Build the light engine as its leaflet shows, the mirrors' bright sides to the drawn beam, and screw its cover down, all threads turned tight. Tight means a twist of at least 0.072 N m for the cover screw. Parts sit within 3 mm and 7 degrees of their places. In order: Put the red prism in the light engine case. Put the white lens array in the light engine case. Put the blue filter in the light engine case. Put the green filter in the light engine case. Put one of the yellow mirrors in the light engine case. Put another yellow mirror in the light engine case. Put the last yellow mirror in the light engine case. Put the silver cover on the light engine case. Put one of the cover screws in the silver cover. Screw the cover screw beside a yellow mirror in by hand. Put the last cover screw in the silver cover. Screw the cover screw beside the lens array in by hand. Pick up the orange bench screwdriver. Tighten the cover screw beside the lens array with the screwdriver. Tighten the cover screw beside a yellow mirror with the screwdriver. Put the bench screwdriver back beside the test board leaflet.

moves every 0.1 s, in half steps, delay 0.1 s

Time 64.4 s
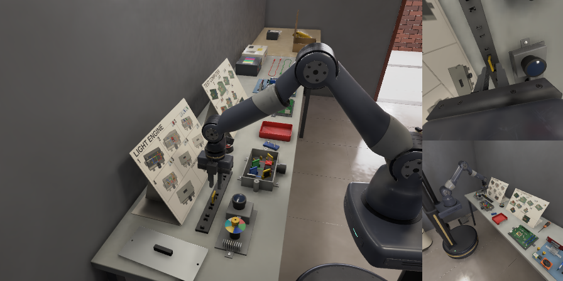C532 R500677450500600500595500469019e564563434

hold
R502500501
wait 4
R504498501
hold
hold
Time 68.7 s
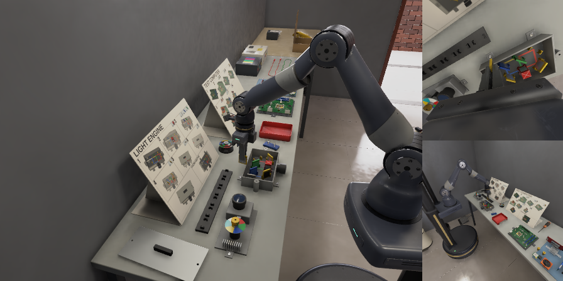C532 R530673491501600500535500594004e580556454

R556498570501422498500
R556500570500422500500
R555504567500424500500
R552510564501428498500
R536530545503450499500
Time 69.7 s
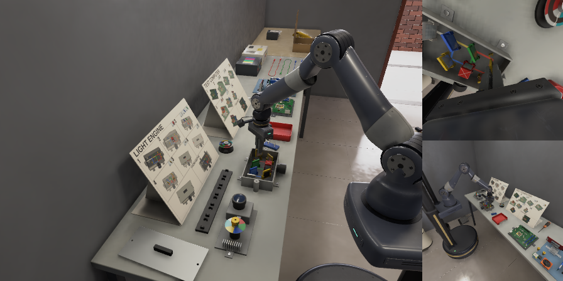C532 R547683513501600500454500589004e585563468

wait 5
R501498498
hold
hold
hold
R498502499
R498506499
R498508499501500498500
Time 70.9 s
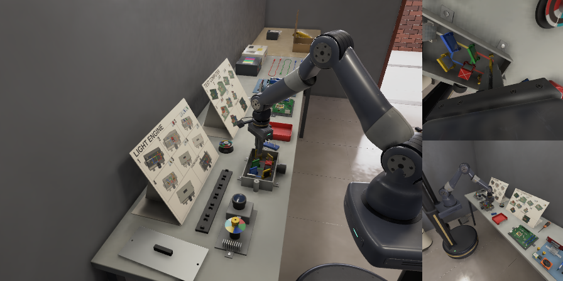C532 R546684513501600500454500589004e585563469

R498510499
R498510499
R500508500
R500508500
R500508500
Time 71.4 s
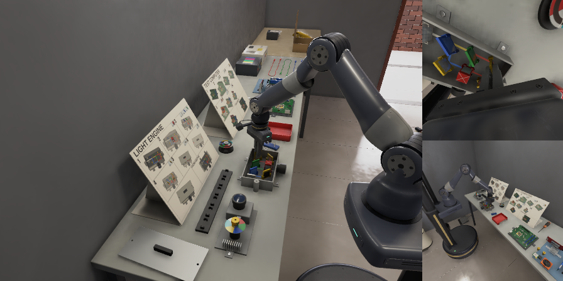C532 R546686513502600500454500589004e584565469

R502508501
R503508499
R501508498
R501506498
R500506500
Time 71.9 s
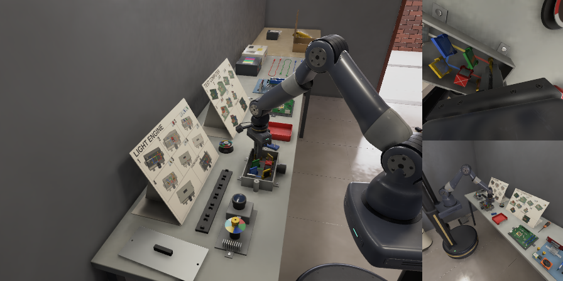C532 R546689513502600500454501589004e583567470

hold
hold
R500500500
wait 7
R501498498500500500510
R501498498500500500509
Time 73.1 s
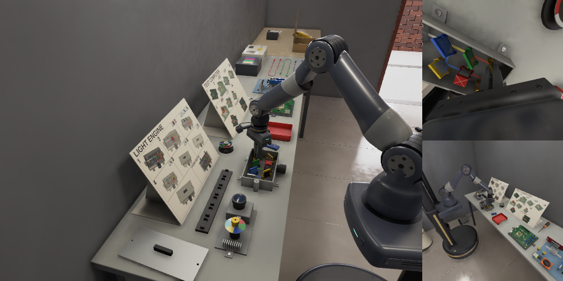C532 R546689513502600500454501589005e583567470

hold
R502500501
hold
R500492500
R501484498
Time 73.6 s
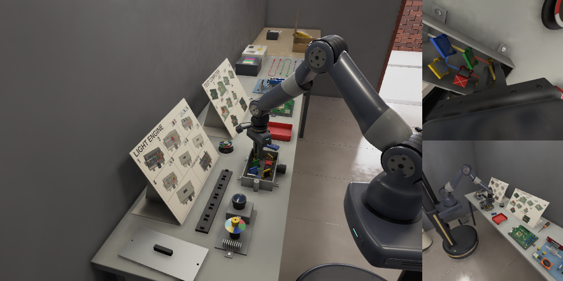C532 R546689513502600500454501589013e583567471

R503464499
R503440499
R496420490501502503500
R488412476501504503503
R471426448500510504500
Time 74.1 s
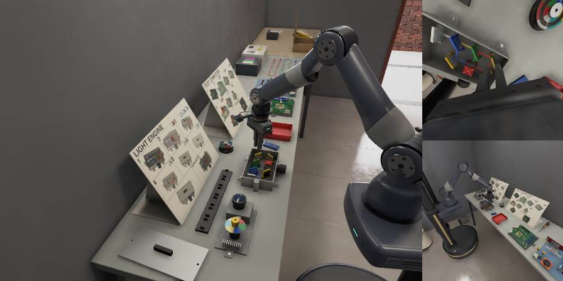C532 R544672511500600501455499589014e588557463

R452456420501516507504
R442482403503520510500
R438494397503522510500
R438498397502522512500
R436500397502522512504
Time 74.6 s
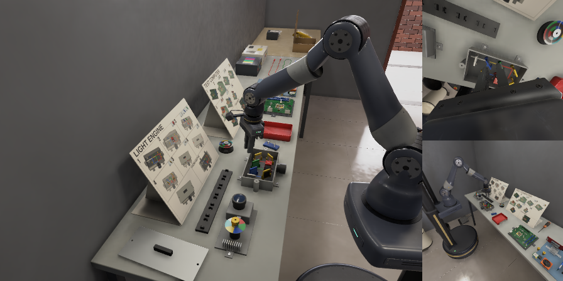C532 R531666488494600504471494595018e586550451

R437500395501522513500
R436500397501520513500
R437498395501520513500
R438498397499522513504
R436498397499522513500
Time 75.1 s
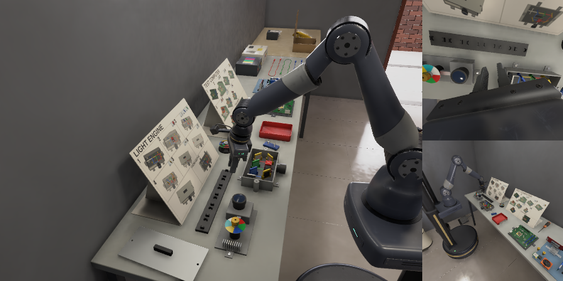C532 R511666456482598509494490599026e580548433

R437498399499520513503
R436498397497520514500
R438498397497522514500
R438498397497522514500
R438498397497520514504
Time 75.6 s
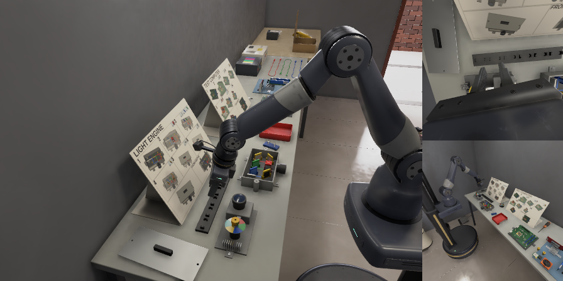C532 R494666427473595512515492599029e573552418

R438498397497520514500
R437498399497520514500
R437502404497520514500
R437510410497520514503
R441530431497514512500
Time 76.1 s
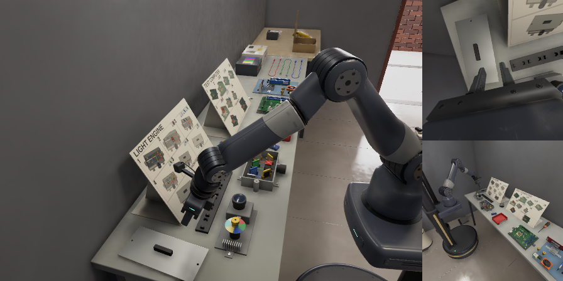C532 R478666402465592516532496595036e566559406

R447552459497510507500
R457562489
R467562506
R480550511499500502500
R489530511
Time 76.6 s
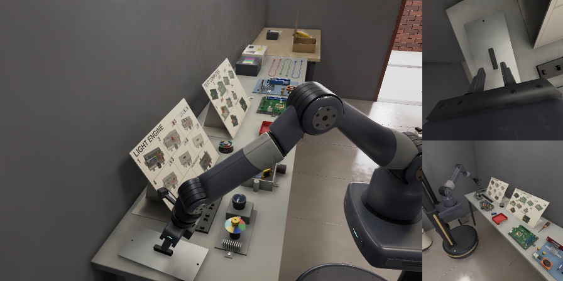C532 R465682395462591517539499592036e555575399

R495514507
hold
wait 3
R501498503
R503498503
R503498503
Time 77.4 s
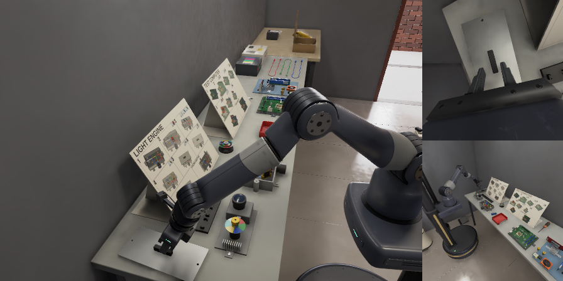C532 R464685396461591517539499592036e553579400

hold
hold
R504492501499500502500
R506490502
R506492502
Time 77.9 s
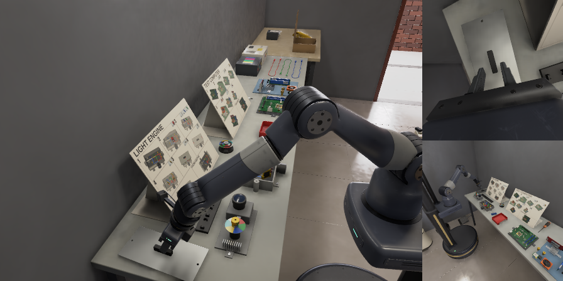C532 R465683396461591516539500592036e553577400

hold
hold
R497506501
R492516503
R486530507
R484536509
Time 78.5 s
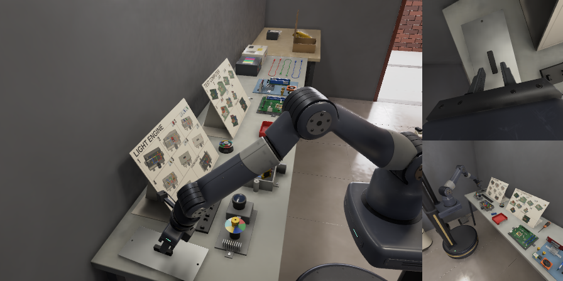C532 R464685396461591516539500592036e552579400

R486532507
R491520505
R497508503
R499502502
hold
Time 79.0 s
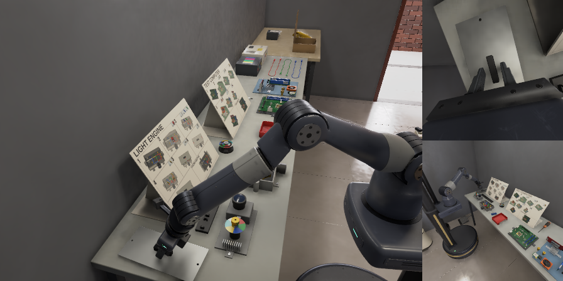C532 R460693397461591516539500592036e549586400

R504498501498500499464
hold
hold
hold
hold
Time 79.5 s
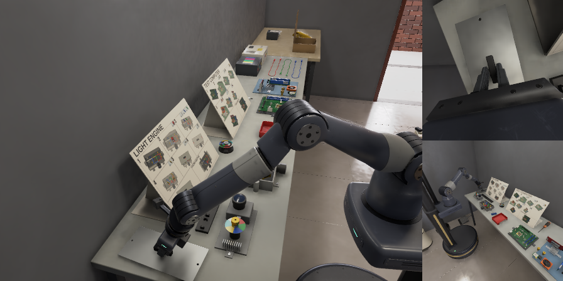C532 R460693398461591516539500592015e549586401

hold
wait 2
R501488503
R501474503
R502450501
R502432501
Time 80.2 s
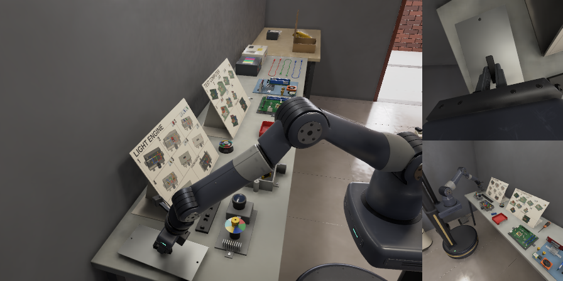C532 R460689398461591516539501592014e550585401

R504414501
R509402499
R532406491
R559424483
R586452474
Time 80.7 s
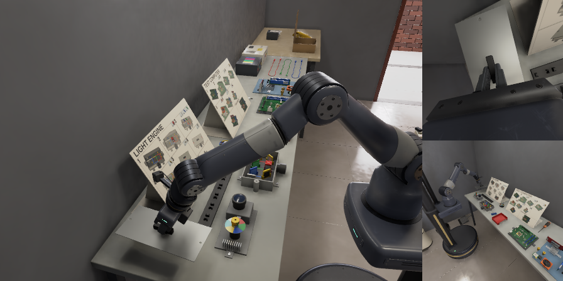C532 R467664396461591516539501592014e561566401

R604482473500502500500
R615496488499510497500
R616498512497518497500
R606500547493526495500
R594500577492534493500
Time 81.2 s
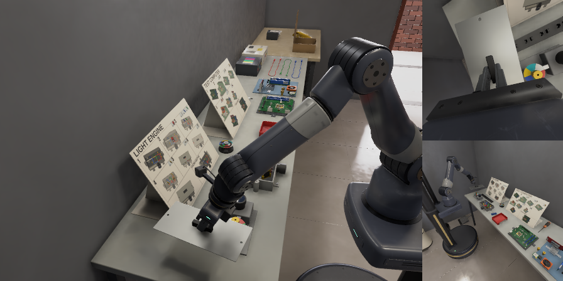C532 R494662394463591518547502588014e575552400

R587500595494540493500
R579500599496542494500
R576500601496542494500
R575500599498542495500
R577500602498544495500
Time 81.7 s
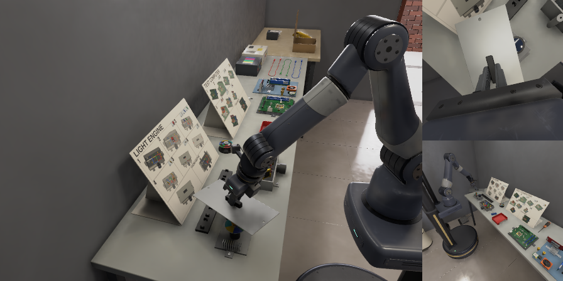C532 R518662423478594525579502561014e586543413

R577498602500544496500
R575498599501542496500
R576498600503542497500
R578498600503544497500
R578498600505544498500
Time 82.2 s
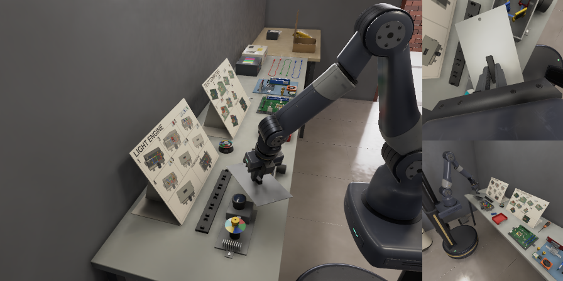C532 R536662448491595531596499529014e592539421

R576498600507542499500
R576498600508542501500
R575498599508542501500
R572500596509540499500
R565512586511536500500
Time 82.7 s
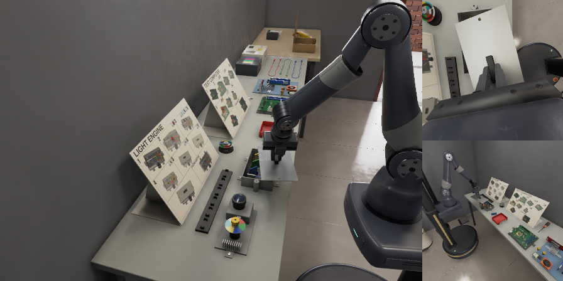C532 R559662477507593537599499485014e599538433

R553526573511528500500
R533542548506518500500
R511550520
R502542505502502501500
R500530500
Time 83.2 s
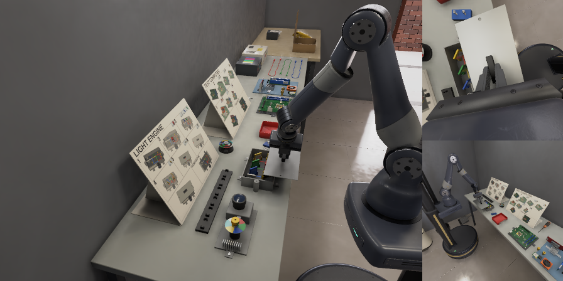C532 R567673488512591540596501470014e592544443

R500514500500500500500
hold
hold
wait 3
R498500499
hold
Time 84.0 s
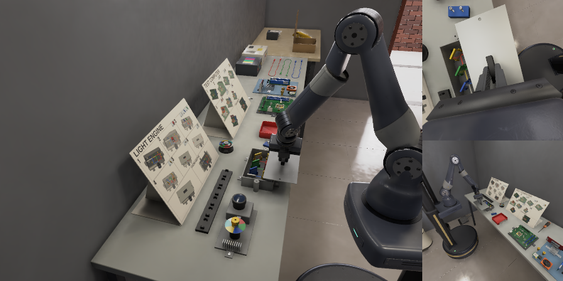C532 R567675488512591540595501470014e590545444

R501498498
hold
hold
R493500501
R483500506
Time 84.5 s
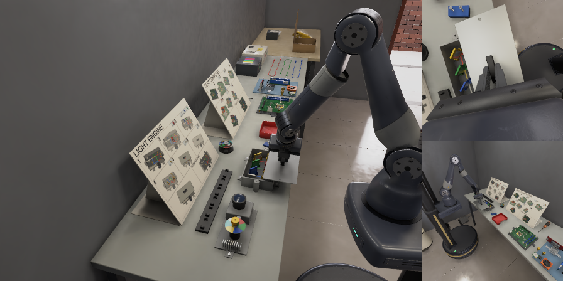C532 R566675488512591540595501470014e590545444

R468500511
R455502514
R448504518503500499500
R443504518
R448504516
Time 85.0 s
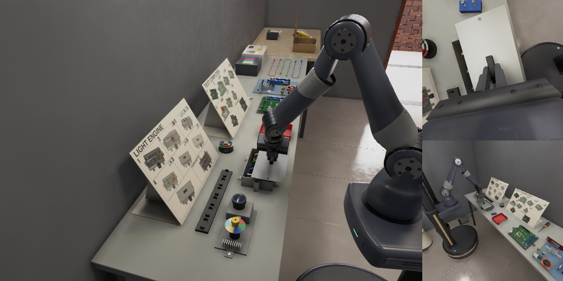C532 R553676492513590541595500470014e583550445

R457506515
R475514509
R490518503
R500516500
R503512499
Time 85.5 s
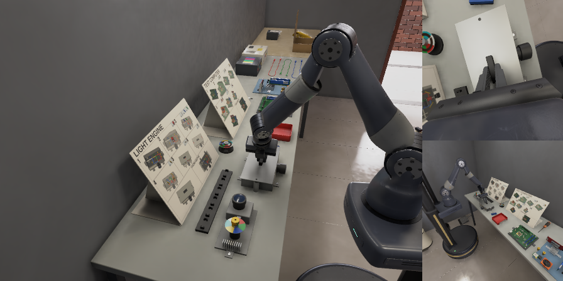C532 R547681494513590541596500470014e578555448

R503510499
R501508498
hold
hold
R500498500500500500500
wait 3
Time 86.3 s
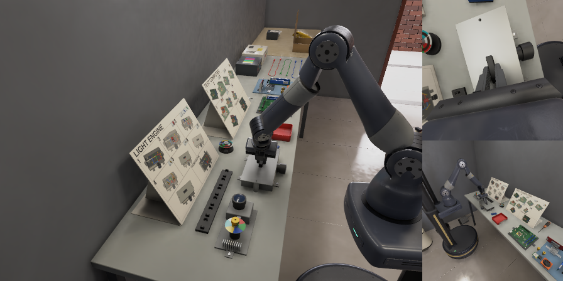C532 R547682494513590542596500470014e577556448

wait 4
R500498500500500500514
hold
R503500499
hold
hold
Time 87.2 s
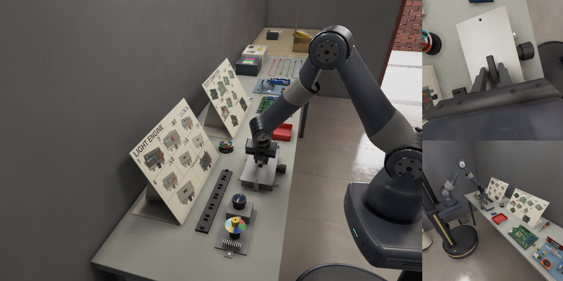C532 R547682494513590542596500470028e577556448

R501494496
R499488491
R498472484
R496452477
R501436487494490498500
R512430509486474492500
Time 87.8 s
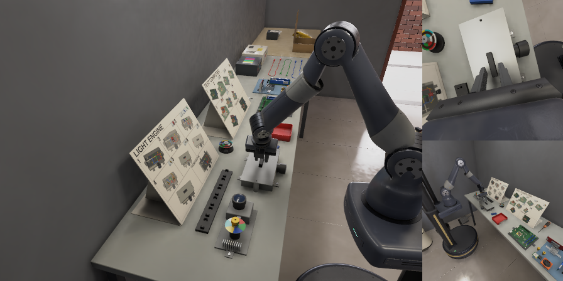C532 R546674490513590541596500471028e582550443

R524446542479456487500
R537474573474444485500
R544496589471440486497
R545502591472436489500
R545500591475434492500
